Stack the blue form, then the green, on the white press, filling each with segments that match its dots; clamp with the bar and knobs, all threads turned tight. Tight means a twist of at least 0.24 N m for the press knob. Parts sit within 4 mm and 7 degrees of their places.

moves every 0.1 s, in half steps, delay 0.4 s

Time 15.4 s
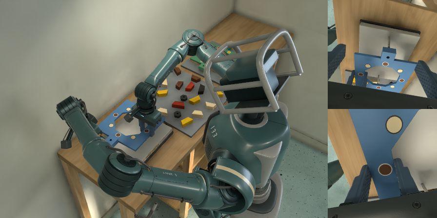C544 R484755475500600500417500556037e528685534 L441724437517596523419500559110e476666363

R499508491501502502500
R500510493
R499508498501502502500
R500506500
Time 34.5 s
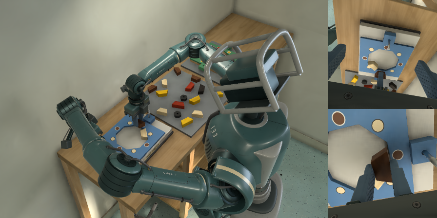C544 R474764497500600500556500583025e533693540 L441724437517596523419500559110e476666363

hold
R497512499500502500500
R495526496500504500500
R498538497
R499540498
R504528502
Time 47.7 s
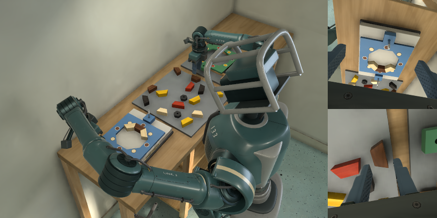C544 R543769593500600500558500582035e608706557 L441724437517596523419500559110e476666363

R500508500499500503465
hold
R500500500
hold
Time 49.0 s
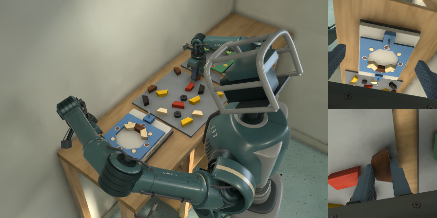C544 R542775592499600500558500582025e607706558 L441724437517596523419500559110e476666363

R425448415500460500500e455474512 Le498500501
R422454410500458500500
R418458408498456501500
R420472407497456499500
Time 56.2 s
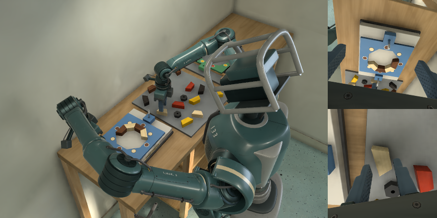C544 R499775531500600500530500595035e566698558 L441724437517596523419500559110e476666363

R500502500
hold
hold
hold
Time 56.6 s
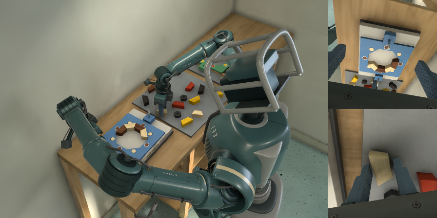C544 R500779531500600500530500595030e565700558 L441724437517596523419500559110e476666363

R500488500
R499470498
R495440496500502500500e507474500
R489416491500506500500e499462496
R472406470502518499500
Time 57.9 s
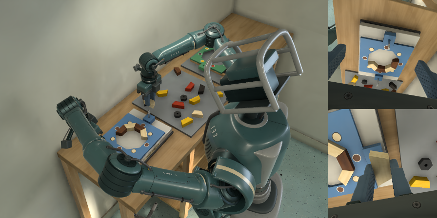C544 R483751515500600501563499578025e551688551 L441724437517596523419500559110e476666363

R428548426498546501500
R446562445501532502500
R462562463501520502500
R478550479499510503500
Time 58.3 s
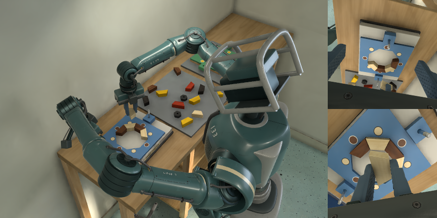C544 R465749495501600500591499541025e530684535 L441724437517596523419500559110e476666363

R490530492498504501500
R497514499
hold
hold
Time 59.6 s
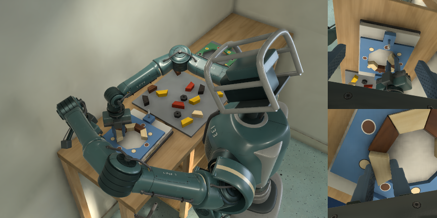C544 R454769483500600500598500519025e517695520 L441724437517596523419500559110e476666363

hold
hold
R498502501500500500510
hold
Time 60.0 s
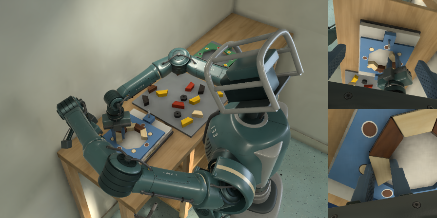C544 R453772484500600500598500519025e516697520 L441724437517596523419500559110e476666363

hold
hold
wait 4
R500492500
R500480500
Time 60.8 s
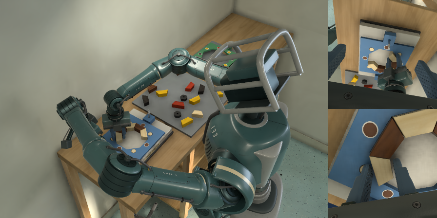C544 R453773484500600500598500519035e516698520 L441724437517596523419500559110e476666363

R501458502
R503432505
R510420518
R521428541500498500500
R535448568
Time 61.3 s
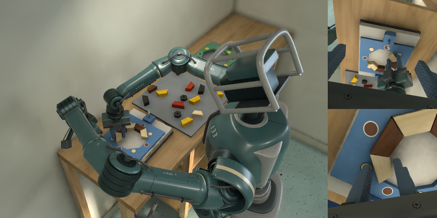C544 R453770484500600500598500519035e516697520 L441724437517596523419500559110e476666363

R549468593500496500500
R557482609500494500500
R558488613e575488570
R559490615502496499500
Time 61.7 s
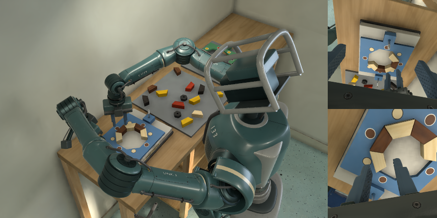C544 R456755490500600500598500519035e520689524 L441724437517596523419500559110e476666363

R559490615502494499500
R560494616500494500500
R558496613500494500500
R559500612502494499500
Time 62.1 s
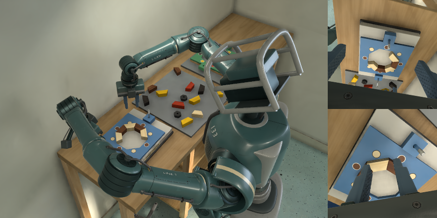C544 R468751512500600500598500522035e534685540 L441724437517596523419500559110e476666363

R559500615502494499500
R559504615500496500500e569512526
R559508615500496500500e562512520
R558512613500494500500e555516516
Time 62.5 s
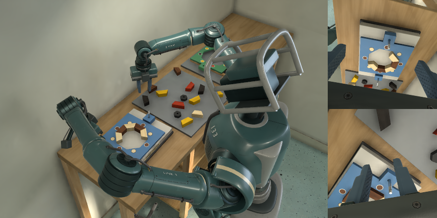C544 R480749537500600500596500527035e552687551 L441724437517596523419500559110e476666363

R557518611502494499500e547518512
R557524611502496499500
R557530611500496500500
R557536611500496500500
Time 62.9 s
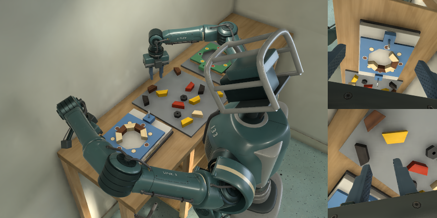C544 R493751561500600500595500530035e567690557 L441724437517596523419500559110e476666363

R554542608503496501500
R552542600503496501500
R546538589
R535530568500496500500
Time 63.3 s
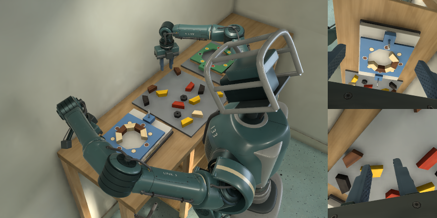C544 R505756584500600499594500534035e575694560 L441724437517596523419500559110e476666363

R522522546
R510512525
hold
hold
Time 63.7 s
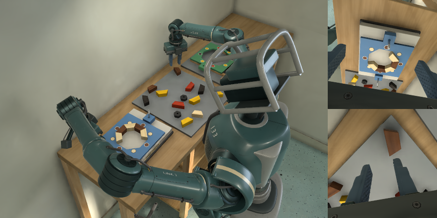C544 R516764605500600500593500536035e576699560 L441724437517596523419500559110e476666363

hold
R504510499
R506524498
R506544498500502500500
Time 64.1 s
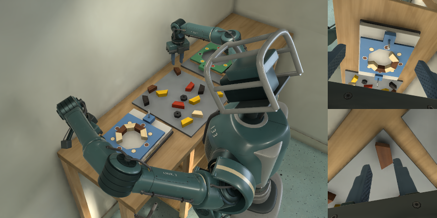C544 R518767609500600500593500537035e573701560 L441724437517596523419500559110e476666363

R504554499
R503550501
R500534500
R500518500
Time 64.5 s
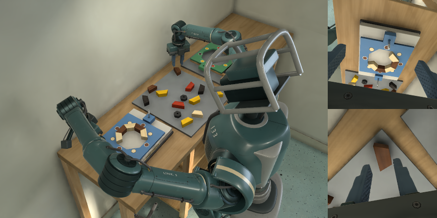C544 R519770609500600500593500537035e574702560 L441724437517596523419500559110e476666363

R500508500501500502465
hold
hold
hold
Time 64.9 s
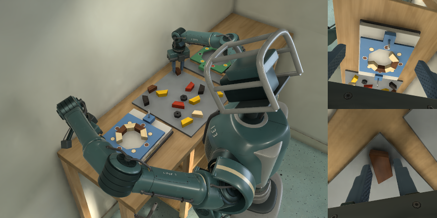C544 R519779609500600500593500536035e573705560 L441724437517596523419500559110e476666363

hold
hold
R500488500e497488499 Le500500500
R499470498
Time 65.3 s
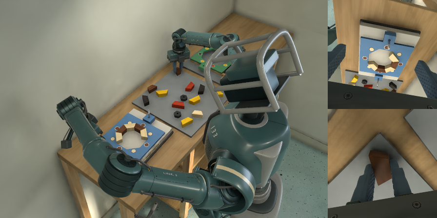C544 R519780609500600500593500536025e573706560 L441724437517596523419500559110e476666363

R495444493
R494426485499498498500
R483424461499494498500
R471434433500492500500
R460446409500488500500
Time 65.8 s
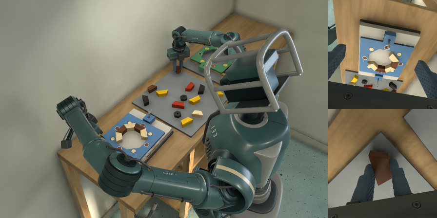C544 R519775609500600500593500536025e574703560 L441724437517596523419500559110e476666363

R452452395499486498500
R450458391499486498500
R451462388500486500500e483480497
R449466387500484500500e477476494
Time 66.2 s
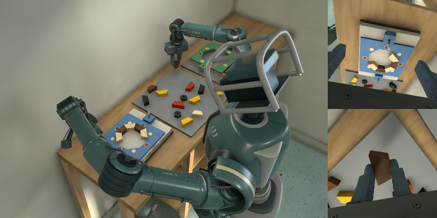C544 R515761599499600501592500540025e578698560 L441724437517596523419500559110e476666363

R449474387497484499500e466474492
R447482384497484499500
R447490384499484498500
R447496384500484500500
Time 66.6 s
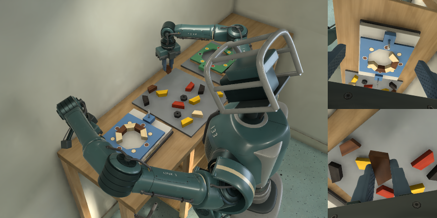C544 R504752575500600501587499550025e578694560 L441724437517596523419500559110e476666363

R447500384498484501500
R447500384498484501500
R448500385500484500500e424482467
R447500384500482500500e421480459
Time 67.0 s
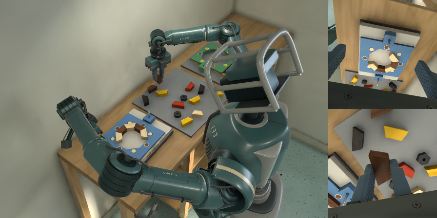C544 R493748551501600501580499560025e569689558 L441724437517596523419500559110e476666363

R447500384498484501500
R446500382498484501500
R448502385500484500500
R448508385500484500500
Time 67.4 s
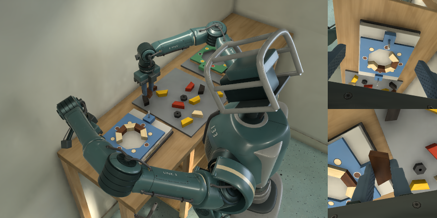C544 R482748526500600501572499569025e554686552 L441724437517596523419500559110e476666363

R450516391498486501500
R456534404498488501500
R464548418500492500500
R469554429500494500500
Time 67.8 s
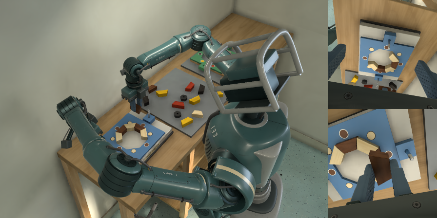C544 R471749501500600501564499577025e536684541 L441724437517596523419500559110e476666363

R474550445498496501500
R484540465e480514470
R493526486e490508485
R498510497
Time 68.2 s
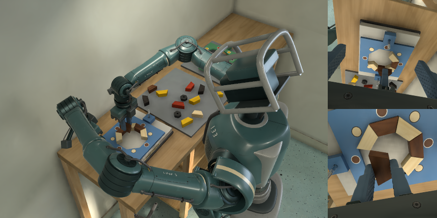C544 R462756481501600501557499582025e522688527 L441724437517596523419500559110e476666363

R500504500
hold
hold
R504512502
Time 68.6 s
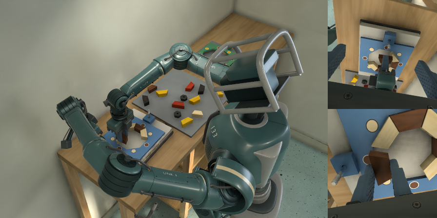C544 R459764475500600500556500583025e517692520 L441724437517596523419500559110e476666363

R507526503500502500500
R505538504
R501538502
R496528498
R492514496
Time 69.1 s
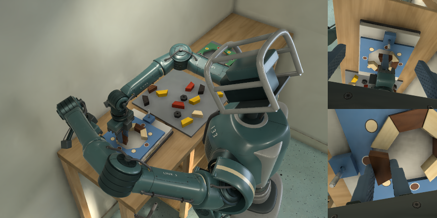C544 R459766475500600500556500583025e517693520 L441724437517596523419500559110e476666363

hold
hold
hold
R500500500500500500510
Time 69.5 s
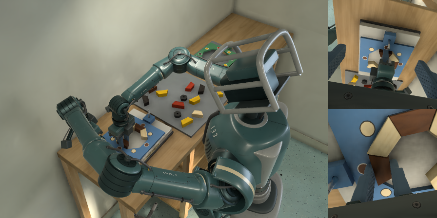C544 R459772475500600500557500582025e516697520 L441724437517596523419500559110e476666363

hold
hold
hold
R500494500
R500482500
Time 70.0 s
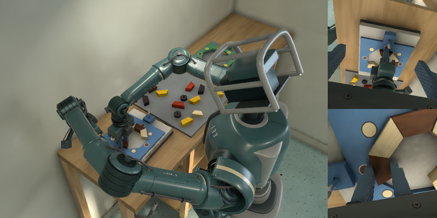C544 R459773475500600500557500582028e516697519 L441724437517596523419500559110e476666363

R501458502
R504432502
R514420510500498500500
R535426522500494500500
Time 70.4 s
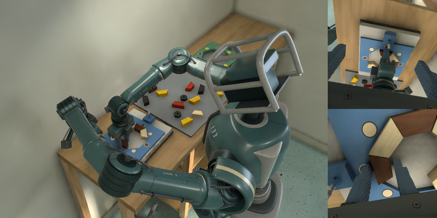C544 R459772475500600500557500582035e516697519 L441724437517596523419500559110e476666363

R561442540500490500500
R587462557499486498500
R602480564498484497500
R607488568498484497500
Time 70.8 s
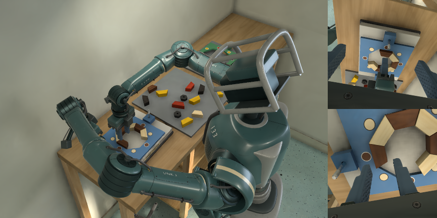C544 R461758476500600500556500583035e518690521 L441724437517596523419500559110e476666363

R608492569499484498500e598494576
R611496570499482498500e605498569
R609502568498482497500
R608510569498482497500
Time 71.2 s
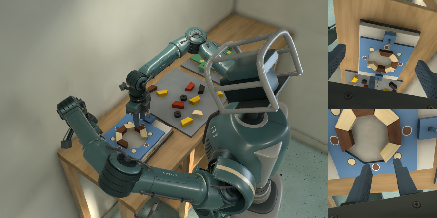C544 R479750488501600499548501588035e531684536 L441724437517596523419500559110e476666363

R606520570501484497500
R604530567501484497500
R604540567499484498500
R602548564499486498500
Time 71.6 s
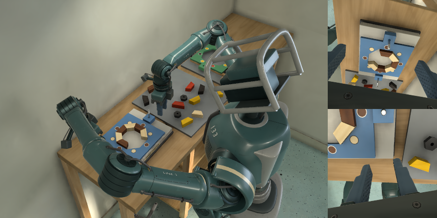C544 R502750503501600498536502593035e554685552 L441724437517596523419500559110e476666363

R593550558499488498500
R578546551499490498500
R559538540501492497500
R539526525501494497500
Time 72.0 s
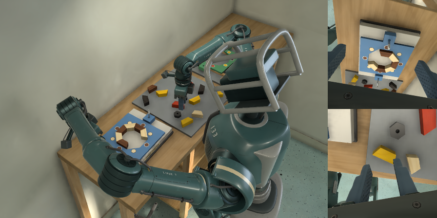C544 R524757517502600497525502597035e581694560 L441724437517596523419500559110e476666363

R521514513
hold
R501502502
hold
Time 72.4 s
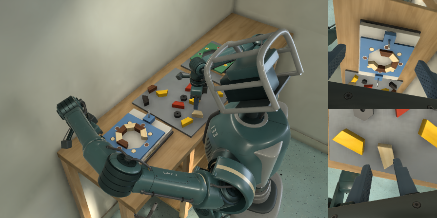C544 R539765526503600497518503598035e605704558 L441724437517596523419500559110e476666363

hold
R500512500501500502500
R499526498502500503500
R499542498502500503500
R499548498503500505500
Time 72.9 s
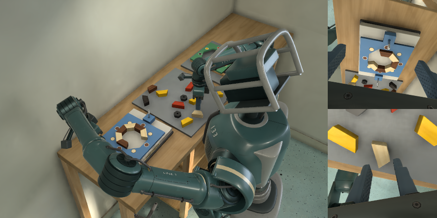C544 R541767528504600497517503598035e608706557 L441724437517596523419500559110e476666363

R500544500505500504500
R500534500
R500520500501500502500
R500510500501500502465
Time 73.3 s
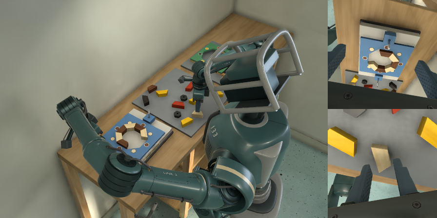C544 R541772527502600498517502598035e608706557 L441724437517596523419500559110e476666363

hold
hold
hold
hold
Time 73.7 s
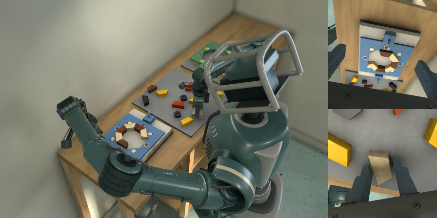C544 R541779527500600500517500599035e607706558 L441724437517596523419500559110e476666363

hold
R497488502
R493472505
R489446505
R482424498500498500500
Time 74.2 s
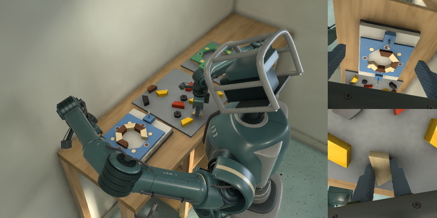C544 R541780527500600501517499599025e607706558 L441724437517596523419500559110e476666363

R465414478500494500500
R450420452499492498500e419456516
R432430435499488498500e388440516
R421440430500488500500e371432503
